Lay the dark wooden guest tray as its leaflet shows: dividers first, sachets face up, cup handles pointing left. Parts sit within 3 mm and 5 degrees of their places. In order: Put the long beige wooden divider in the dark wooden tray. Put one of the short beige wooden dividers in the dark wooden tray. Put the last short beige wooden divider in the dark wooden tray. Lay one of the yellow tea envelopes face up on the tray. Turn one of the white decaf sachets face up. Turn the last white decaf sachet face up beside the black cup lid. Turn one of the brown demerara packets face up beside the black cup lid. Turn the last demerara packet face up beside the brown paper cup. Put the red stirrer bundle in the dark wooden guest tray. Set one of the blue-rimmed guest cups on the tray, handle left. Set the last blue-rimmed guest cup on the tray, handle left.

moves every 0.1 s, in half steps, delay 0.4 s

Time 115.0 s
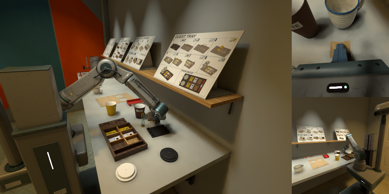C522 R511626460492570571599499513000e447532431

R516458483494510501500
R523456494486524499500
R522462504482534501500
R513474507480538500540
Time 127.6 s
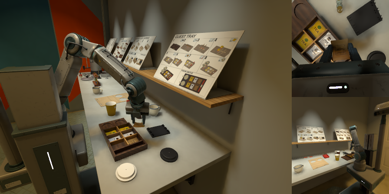C522 R485598407500595531600499504043e414504424

R448492474500420502500
R450494476500420502500
R454500477500418500500
R457504478500418500500
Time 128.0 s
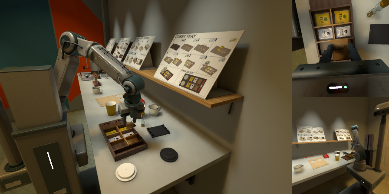C522 R473595401483595525581499559043e411502421

R467512479500422500500
R477520481500424500500
R487534483498426500500
R497546483498428500500
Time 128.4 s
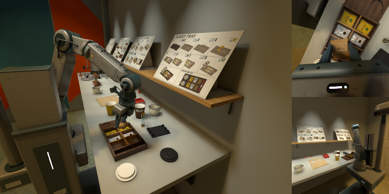C522 R462595396471595511534499594043e406500420

R508558489500440500500
R516564493500454500500
R515558497500472500500
R509544498500486500500
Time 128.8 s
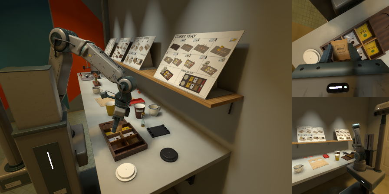C522 R458600392470595494479500598043e405500420

R504524499e513506496
hold
hold
hold
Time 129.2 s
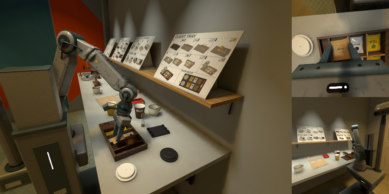C522 R460613390472595485452499588043e412503422

hold
hold
hold
R500514498500512500500
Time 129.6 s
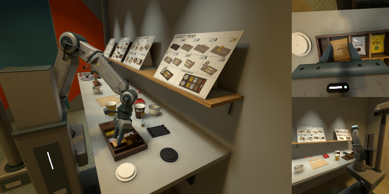C522 R461614390473595485451500587043e413503421

R499526494498520498500
R499520494498516500500
R498506498500506500535
hold
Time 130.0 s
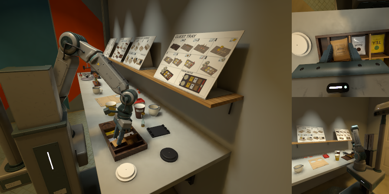C522 R461615390473595485452500587043e414504422

hold
hold
hold
hold
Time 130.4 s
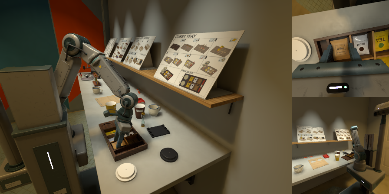C522 R461618389472595487460500592067e416505422

R500480508500502500500
R502460521500506500500
R502446551500516500500
R502444582500526502500
R504444607500532502500
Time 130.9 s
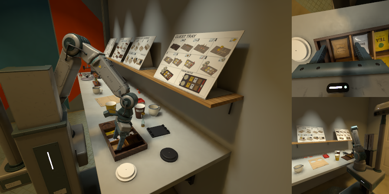C522 R461617390472595488460500592078e415504422

R503448619499536504461
R500454624501540506500
R500460626501542506500
R498464628501544506500
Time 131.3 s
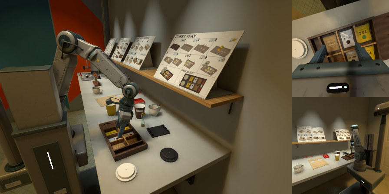C522 R462605405470595492476501597078e407501425

R497470630503546507500
R495478629502546509500
R494484627504546511500
R491492629506548511500
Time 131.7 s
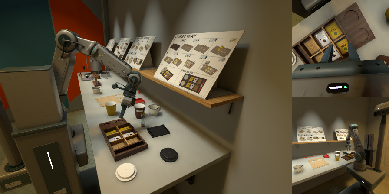C522 R462596432465594501506501600039e404501430

R489498628506550511500e506506522
R488506626508550512500
R488512624510552512500
R486518624512552512500
